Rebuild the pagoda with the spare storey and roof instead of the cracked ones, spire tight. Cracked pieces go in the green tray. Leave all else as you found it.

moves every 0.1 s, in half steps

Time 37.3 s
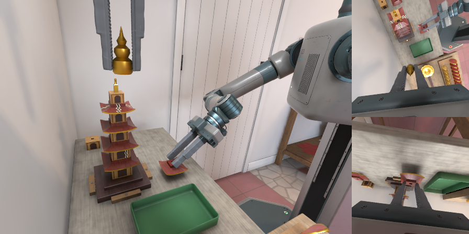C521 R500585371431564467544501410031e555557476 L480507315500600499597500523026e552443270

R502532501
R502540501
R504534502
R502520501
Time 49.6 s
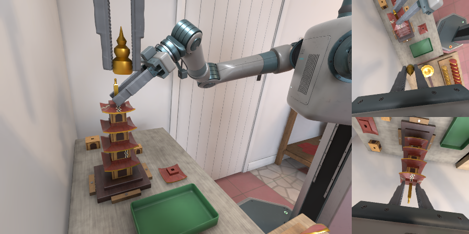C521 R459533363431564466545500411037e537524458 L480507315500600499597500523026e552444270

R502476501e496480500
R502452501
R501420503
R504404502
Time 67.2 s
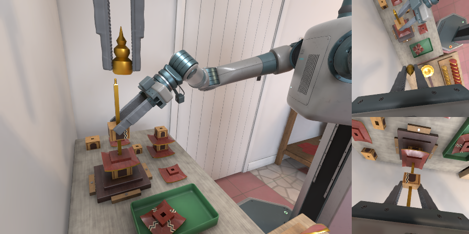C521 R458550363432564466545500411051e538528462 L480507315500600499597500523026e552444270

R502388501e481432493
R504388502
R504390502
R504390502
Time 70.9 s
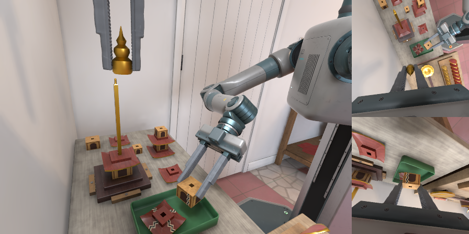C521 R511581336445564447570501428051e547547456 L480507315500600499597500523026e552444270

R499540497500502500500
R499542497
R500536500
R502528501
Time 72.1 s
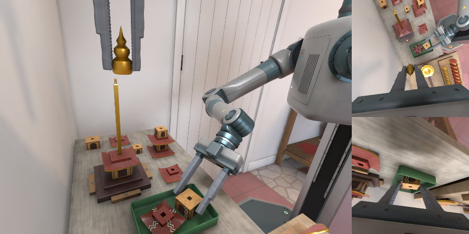C521 R511590336445564447569501428068e550552456 L480507315500600499597500523026e552444270

R508488506
R516470517
R520444536
R516420559500502500500
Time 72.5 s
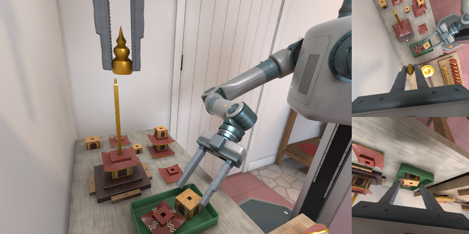C521 R513584340444564447569501428068e549551458 L480507315500600500597500523026e552444270

R495412580500504500500e474456563
R466420593500506500500e474448576
R437434598500508500508e480448583
R419450599500510500500e486452584
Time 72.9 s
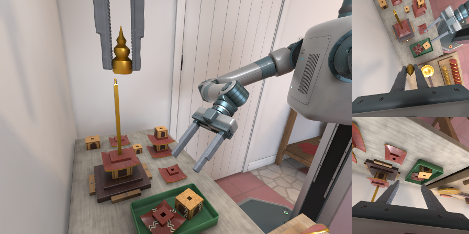C521 R507571355442564450566500425076e545543471 L480507315500600499597500523026e552444270

R407464595500510500500e492458581
R398476591500510500500e496464573
R392486590500510500500e500470564
R389494587499510502500e502472556
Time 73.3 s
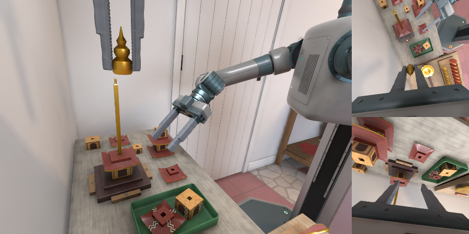C521 R488568372440565453562500421076e544536485 L480507315500600499597500523026e552444270

R389500584499510502500
R387506583499512502500
R386508580500512500500
R385514578500510500500
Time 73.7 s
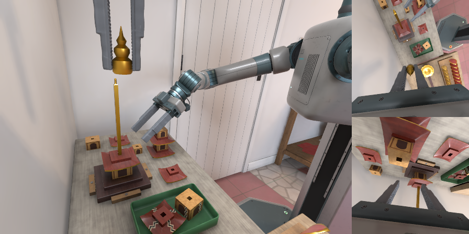C521 R468569386437564457556500417076e545533492 L480507315500600499597500523026e552444270

R386516576500510500500e496480509
R385518578499510502500e494480504
R385518578499510502500
R384520575499510502500
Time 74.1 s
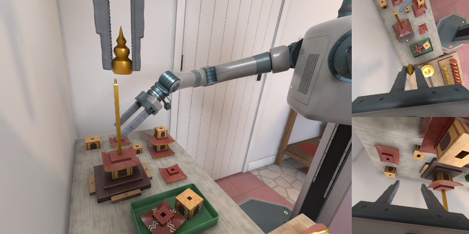C521 R447573400435564460552500414076e544529494 L480507315500600499597500523026e552444270

R388522571500510500500
R395522567500510500500
R410518557501510503500
R431512542501508503500
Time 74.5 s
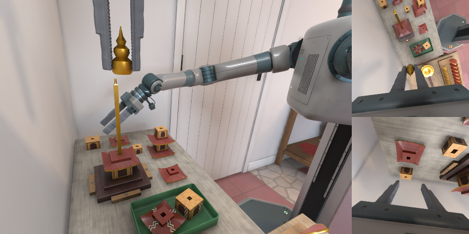C521 R429577411432564464547500412076e542527489 L480507315500600499597500523026e552444270

R457506526
R481502513
hold
hold
hold
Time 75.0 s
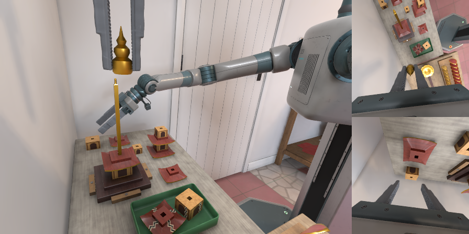C521 R425578414432564465546500411076e541527485 L480507315500600499597500523026e552444270

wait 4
R504496500
hold
hold
hold
R492514494
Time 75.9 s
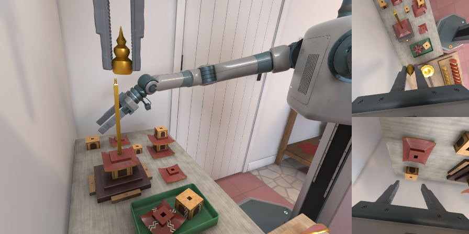C521 R425578413432564465546500411076e541527485 L480507315500600499597500523026e552444270

R481532489
R471550482500502500500
R466554484
R468552483
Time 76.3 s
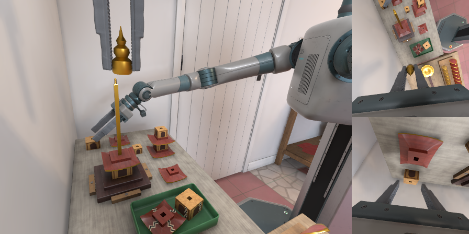C521 R419587410432564465545500411076e540529475 L480507315500600499597500523026e552444270

R473542487500502500500
R484526492
hold
hold
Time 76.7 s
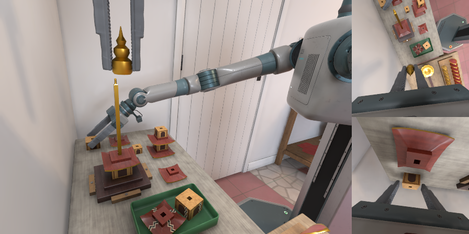C521 R416592408432564466545500411076e539530464 L480507315500600499597500523026e552444270

hold
hold
R506496501500500500460
R506496501500500500460
R505496503500500500460
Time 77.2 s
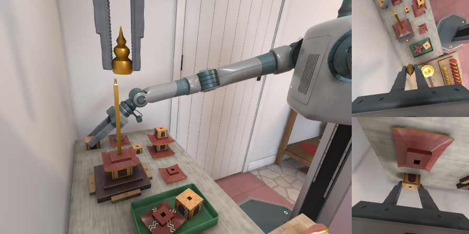C521 R416592408432565466545500411051e539530464 L480507315500600499597500523026e552444270

R505496503499500502490
R505496503499500502490
R506496501500500500490
hold
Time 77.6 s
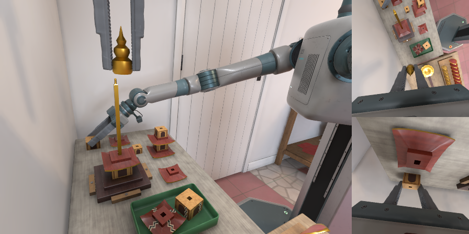C521 R416592409431564466545500411051e539530464 L480507315500600499597500523026e552444270

R504496500
hold
hold
hold
hold
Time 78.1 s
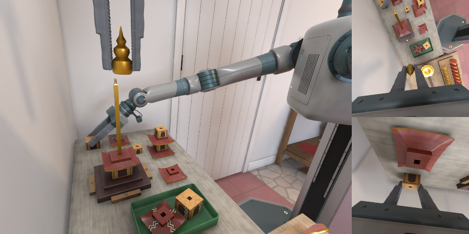C521 R415592409432565466545500411051e539530463 L480507315500600499597500523026e552444270

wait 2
R507494503
hold
R507494503
hold
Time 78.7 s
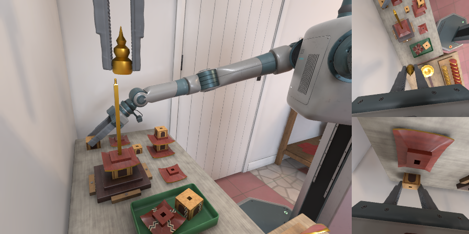C521 R416592409432565466545500411051e539530464 L480507315500600499597500523026e552444270

hold
R506474501
R507448499e490474520
R515414492e489458541
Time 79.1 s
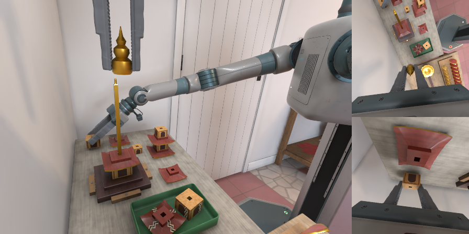C521 R416588409431564466545500410051e539529467 L480507315500600499597500523026e552444270

R525390481e489450546
R534378472e490444544
R538374467e490442535
R542376463e490438526
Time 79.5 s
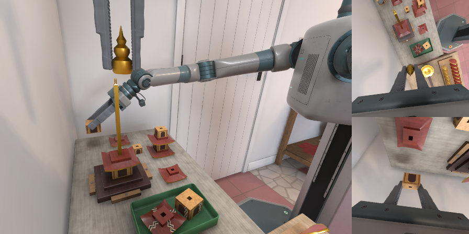C521 R420569404431564466544500410051e537519476 L480507315500600499597500523026e552444270

R543376461
R544376459
R543378461
R544378459
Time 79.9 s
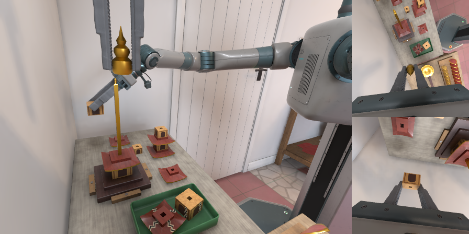C521 R427547397431564466544500410051e535508479 L480507315500600499597500523026e552444270

R546380455e494434490
R549382453e494428486
R553386450
R558392444
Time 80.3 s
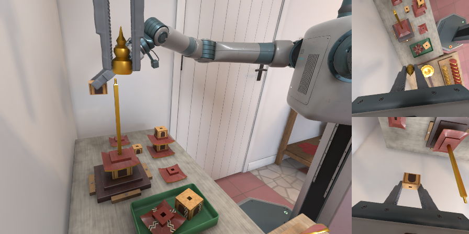C521 R435527389431564466545500410051e534496478 L480507315500600499597500523026e552444270

R563398437
R570408429
R574422425
R578444422e499458451
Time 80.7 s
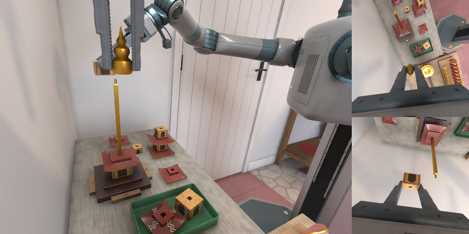C521 R447510376432565466544500410051e534486472 L480507315500600499597500523026e552444270

R575462423
R562480436
R546492455
R527496475
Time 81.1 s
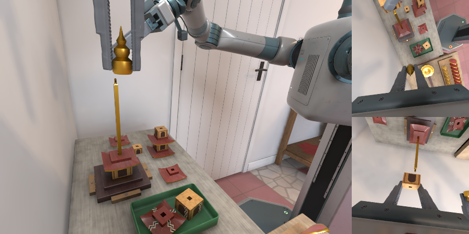C521 R458506364431564466545500410051e534481465 L480507315500600499597500523026e552444270

hold
hold
hold
hold
hold
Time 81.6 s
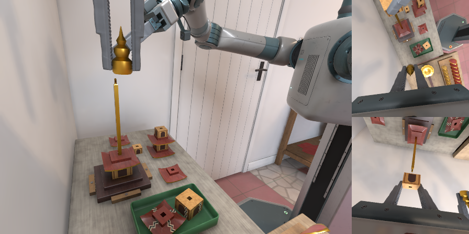C521 R459506363432564466545500411051e534481464 L480507315500600499597500523026e552444270

hold
R502500501
hold
hold
hold
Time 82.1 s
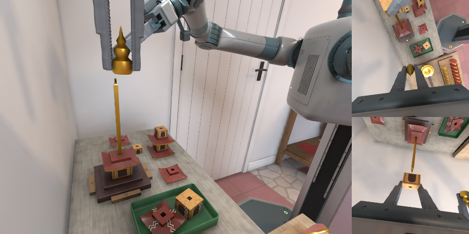C521 R459506363432564466545500411051e534481464 L480507315500600499597500523026e552444270

R502512501
R502526501
R502536501
R501538503
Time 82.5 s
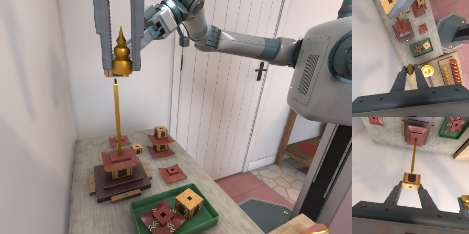C521 R458511363432564466545500411051e534484464 L480507315500600499597500523026e552444270

R501538503
R503538504
R504548502e498528499
R504560502e499536502 Le496500500
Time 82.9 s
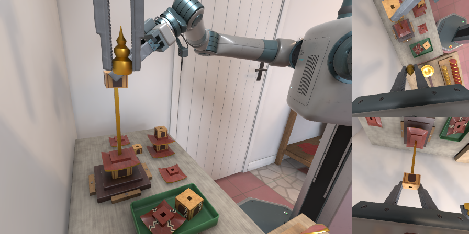C521 R458519363431564466545500411051e533489465 L480507315500600499597500523026e552444270

R505586503e498548504
R503590504
R505596503
R505598503
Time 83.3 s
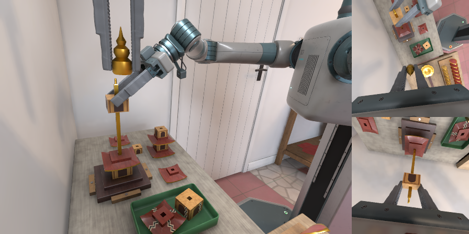C521 R458535363431564466545500411051e533498466 L480507315500600499597500523026e552444270

R505598503
R505598503
R505598504e508560497
R504596502e510560494
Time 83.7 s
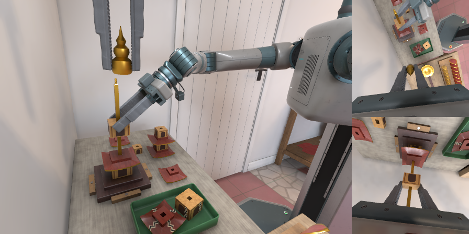C521 R458553363431564466545500411051e534510466 L480507315500600499597500523026e552444270

R505590504e510554494
R505582503e510550494
R505564503
R505546503
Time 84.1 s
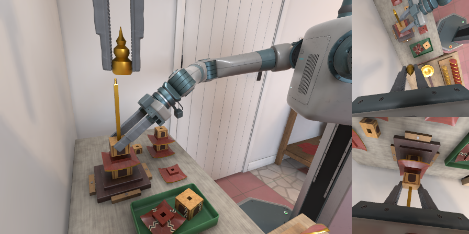C521 R458567363431564466545500411051e536518465 L480507315500600499597500523026e552444270

R505522503
hold
R505500503
hold
hold
R504496502500500500500
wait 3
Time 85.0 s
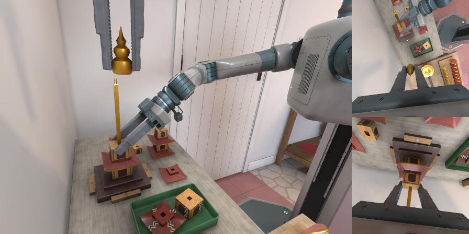C521 R458569363431564466545500411051e536520465 L480507315500600499597500523026e552444270

hold
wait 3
R504498502500500500525
hold
R502496501
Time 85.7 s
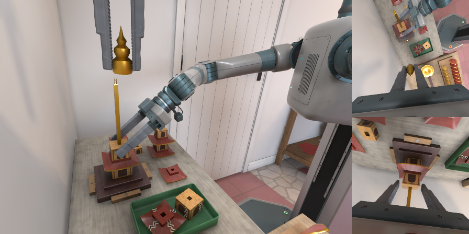C521 R458569363431564466545500411076e536521465 L480507315500600499597500523026e552444270

hold
R505494503500500500534
R523492513
R543488525
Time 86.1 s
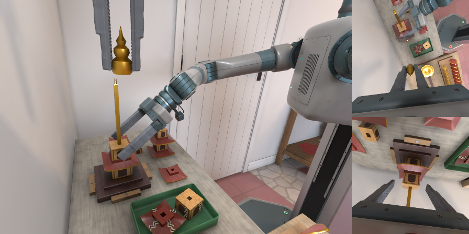C521 R460568364431564466545500411110e536520465 L480507315500600500597500523026e552444270

R569480540
R588476553
R594476568e509496582
R593478578e513492588
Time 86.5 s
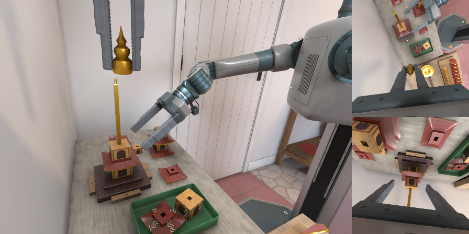C521 R475564373431564466545500411110e538521477 L480507315500600499597500523026e552444270

R589482587
R585486594
R581492599
R575498603e537504602
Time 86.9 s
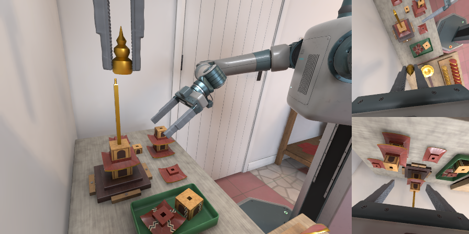C521 R489562389431564466545500411110e542521495 L480507315500600500597500523026e552444270

R570512603e544508601
R566528603e552518599
R557554594e559534590
R545574582e561548576
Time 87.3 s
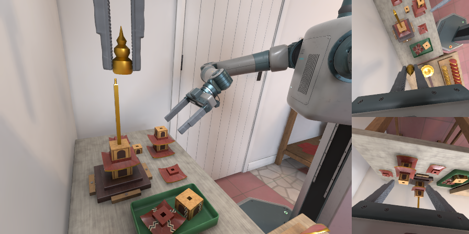C521 R500569406431564466545500411110e551524512 L480507315500600499597500523026e552444270

R530586563e557556556
R520586545e550554540
R510572529500502500500e536544522
R506552516e523532511
